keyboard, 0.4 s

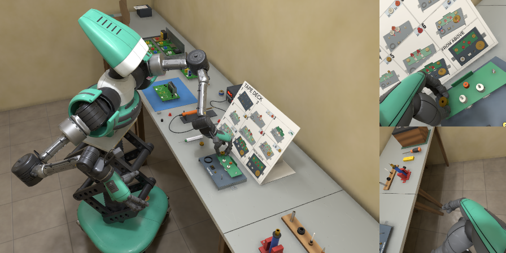R -157 895 839, 54 61 59, 30 52 -80, 96, tips 15 -12 123, 24 104 125, 6 105 125, -10 41 66, -22 39 59. L 168 1050 1212, 2 100 1, -92 2 -40, 14, tips 14 -31 124, 24 -59 125, 6 -62 125, -10 -43 56, -22 -42 51. Base. Camera 1096, 1 60 80, 100 -2 0

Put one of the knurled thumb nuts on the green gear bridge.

R> d50 f7 w34 k5 q5 l4 x29 thumb 0 14 0 index -1 -16 0 middle 0 -16 0 L> r3 z4 thumb -1 9 2 index 0 -5 1 middle 0 -6 2
